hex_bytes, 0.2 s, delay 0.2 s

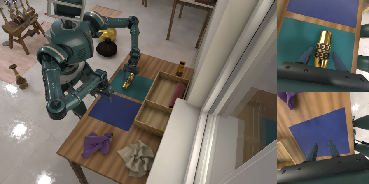R -140 987 768, 13 99 -7, -89 15 44, 36. L -9 1061 1020, -18 88 -43, -92 0 39, 64. Base. Camera 1102, 5 76 65, 100 -6 0

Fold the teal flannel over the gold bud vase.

74B774821800800800ACC7F57D77887FD7B07FA6B8800800800
